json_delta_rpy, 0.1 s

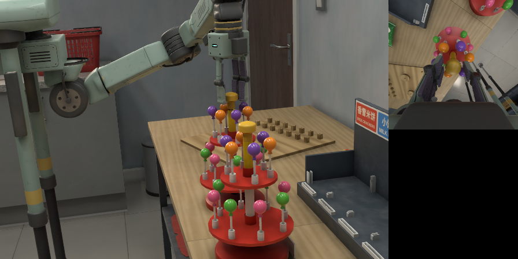R 628 -361 279, -1 0 -100, -88 -47 1, 43. Base. Camera 358 -1520 544, 14 95 -28, 98 -17 -6

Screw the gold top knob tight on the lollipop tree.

{"arm": {"position": {"x": 0.0, "y": -0.1, "z": 0.4}, "rotation": {"roll": 0.0, "pitch": 0.0, "yaw": 11.0}}}
